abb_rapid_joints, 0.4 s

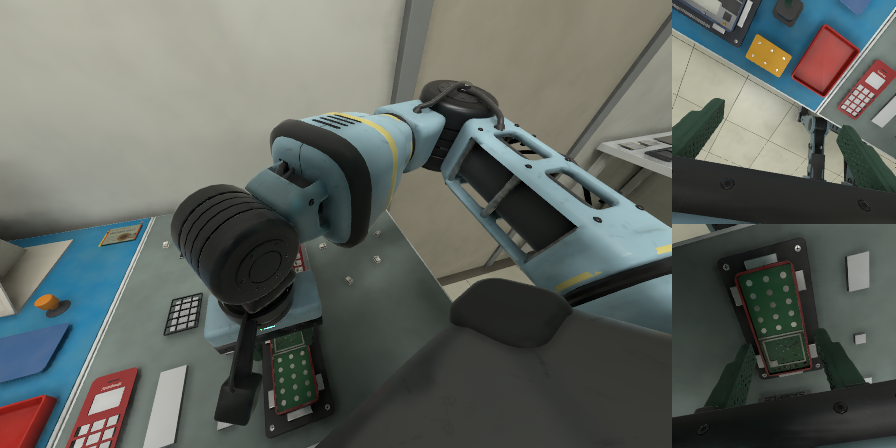R joints 134 24 -91 127 100 -87 -59, 353 -53 66, 0 0 -100, 31 95 0, 58. L joints 146 70 -80 113 -70 114 -131, 417 365 213, 0 0 -100, 0 -100 0, 110. Torso joints 297. Base. Head -35 43. Camera 215 -47 401, 60 -42 -68, -57 -82 0
T_ROB_R: MoveAbsJ [134.1,23.8,-90.7,127.0,99.6,-87.1,-58.8], vmax, fine, tool0;
T_ROB_R: g_MoveTo 57.6;
T_ROB_L: MoveAbsJ [145.8,69.7,-80.3,113.4,-69.8,113.9,-131.2], vmax, fine, tool0;
T_ROB_L: g_MoveTo 110.0;
Set_torso [297.0];
Set_base [0.0,0.0,0.0];
Set_head [-34.9,43.0];

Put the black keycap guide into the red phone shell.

T_ROB_R: MoveAbsJ [134.1,23.1,-90.7,125.9,99.7,-87.3,-59.2], vmax, fine, tool0;
T_ROB_R: g_MoveTo 61.7;
T_ROB_L: MoveAbsJ [145.7,69.7,-80.4,113.4,-69.8,113.9,-131.3], vmax, fine, tool0;
Set_base [-0.1,0.2,0.0];
